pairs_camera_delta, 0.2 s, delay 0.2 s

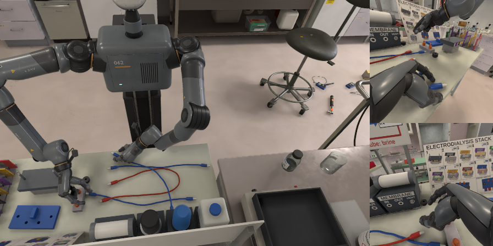R -415 303 988, 61 63 49, -28 74 -61, 19, tips 26 20 124, 26 72 125, 6 40 65, -13 38 59. L -334 167 1223, -68 25 69, 34 -73 60, 19, tips 25 -21 124, 26 -72 125, 6 -40 65, -13 -38 59. Base. Camera 1937, 6 -62 -78

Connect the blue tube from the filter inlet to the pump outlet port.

R: position x=+0 y=+0 z=+0 grip=-1 thumb thumb_x=+0 thumb_y=+0 thumb_z=+0 index index_x=+0 index_y=+0 index_z=+0 middle middle_x=+0 middle_y=+0 middle_z=+0 ring ring_x=+0 ring_y=+0 ring_z=+0 | L: position x=+0 y=+2 z=+1 rotation rx=-0.2 ry=+0.0 rz=+0.0 grip=-18 thumb thumb_x=-5 thumb_y=-15 thumb_z=+0 index index_x=-1 index_y=+7 index_z=+1 middle middle_x=+0 middle_y=+0 middle_z=+0 ring ring_x=+0 ring_y=+0 ring_z=+1 | base forward=+0 left=+0 turn_left=+0.0
